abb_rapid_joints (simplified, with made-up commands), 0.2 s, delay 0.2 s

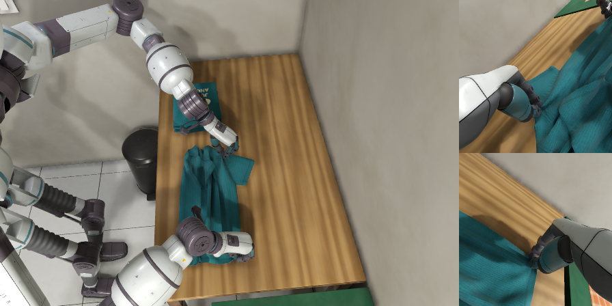R joints 47 44 -32 109 27 -73 39, 711 -270 27, 0 0 -100, 100 -1 0, 0, tips 22 49 154, 31 66 155, 6 62 153. L joints 95 51 -98 109 39 -46 55, 703 135 27, 2 -1 -100, -92 40 -2, 0, tips 21 -47 154, 31 -61 155, 6 -61 155. Torso joints 472. Base. Camera 684 -688 1181, 2 58 -81, 100 -9 -3
T_ROB_R: MoveAbsJ [46.9,44.2,-32.2,109.4,27.0,-72.6,39.0], v10, fine, tool0;
T_ROB_R: g_MoveTo 0.0;
T_ROB_R: Set_thumb [21.9,48.8,153.8];
T_ROB_R: Set_index [30.7,66.0,155.4];
T_ROB_R: Set_middle [5.5,62.2,153.2];
T_ROB_L: MoveAbsJ [95.0,50.5,-97.6,108.9,39.0,-46.2,55.2], v10, fine, tool0;
T_ROB_L: g_MoveTo 0.0;
T_ROB_L: Set_thumb [20.5,-46.8,153.7];
T_ROB_L: Set_index [30.8,-61.3,154.5];
T_ROB_L: Set_middle [6.5,-61.1,154.8];
Set_torso [471.7];
Set_base [0.0,0.0,0.0];

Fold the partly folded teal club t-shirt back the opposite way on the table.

T_ROB_R: MoveAbsJ [48.8,45.6,-31.0,112.9,29.6,-76.8,39.4], v150, fine, tool0;
T_ROB_R: Set_thumb [26.9,89.5,134.0];
T_ROB_R: Set_index [28.5,38.5,142.2];
T_ROB_R: Set_middle [6.6,52.3,148.1];
T_ROB_L: MoveAbsJ [97.4,52.3,-96.4,113.0,39.9,-51.3,58.7], v150, fine, tool0;
T_ROB_L: Set_thumb [26.2,-86.7,134.5];
T_ROB_L: Set_index [27.5,-35.0,141.1];
T_ROB_L: Set_middle [7.1,-47.2,146.8];
Set_base [-0.1,0.0,0.0];
